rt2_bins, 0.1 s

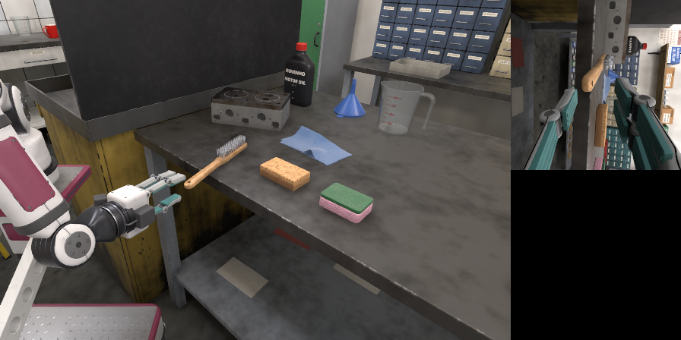R 190 -418 886, 86 -49 -15, 14 -7 99, 42. Camera -402 -585 1281, 86 -2 -50, -2 -100 1

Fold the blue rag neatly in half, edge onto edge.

0 131 126 124 125 121 128 167
